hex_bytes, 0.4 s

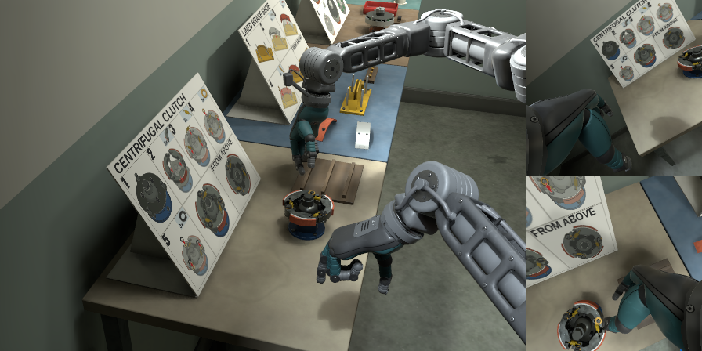R 99 699 1114, 10 65 -75, -32 74 60, 22, tips 15 21 125, 15 72 126, 6 43 74, -10 41 66. L 142 642 686, 0 100 0, 97 0 -24, 56, tips 15 2 124, 15 -95 126, 6 -44 74, -10 -40 66. Base. Camera 802, 0 55 84, 100 -1 0

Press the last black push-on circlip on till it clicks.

898846977A687EAA4CC718008008008008008008008008008008008008008008008008008006AC800800800800800800800800800800800800800800800
